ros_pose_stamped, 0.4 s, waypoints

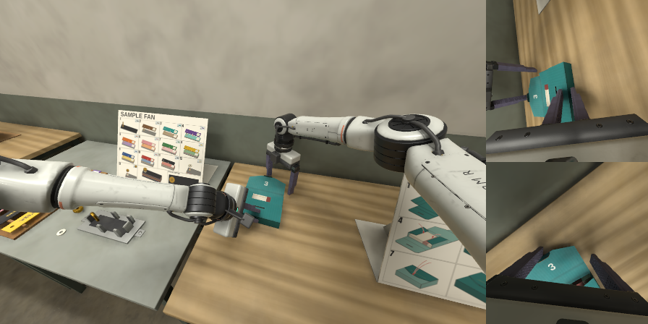R 609 -281 26, -2 -4 -100, -94 -33 4, 120. L 466 -131 39, 29 -57 -77, -70 42 -58, 21. Base. Camera 154 -19 502, 78 -18 -59, -22 -97 0
right_pose: {position: {x: 0.6088, y: -0.2807, z: 0.0261}, orientation: {x: 0.816, y: -0.578, z: 0.003, w: 0.024}}
right_gripper: {position: 0.1201}
left_pose: {position: {x: 0.4656, y: -0.1311, z: 0.0391}, orientation: {x: -0.416, y: 0.843, z: -0.342, w: 0.004}}
left_gripper: {position: 0.0205}
base: {forward: 0.0000, left: 0.0000, turn_left: 0.000}

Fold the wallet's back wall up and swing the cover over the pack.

right_pose: {position: {x: 0.6004, y: -0.2753, z: 0.0513}, orientation: {x: 0.818, y: -0.574, z: -0.037, w: 0.027}}
right_gripper: {position: 0.1196}
left_pose: {position: {x: 0.4676, y: -0.1308, z: 0.0345}, orientation: {x: -0.424, y: 0.840, z: -0.339, w: 0.004}}
left_gripper: {position: 0.0201}
base: {forward: -0.0001, left: 0.0000, turn_left: 0.000}
